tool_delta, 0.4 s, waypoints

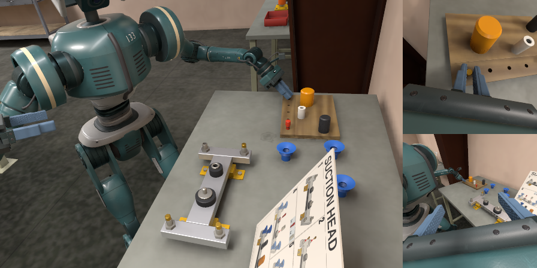R -384 313 567, 81 18 55, 58 -20 -79, 110. L 270 615 1097, 60 70 -39, -54 -1 -84, 14. Base. Camera 1500, -7 57 82, 99 13 0

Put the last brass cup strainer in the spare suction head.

L502500498500500500495 B500500500
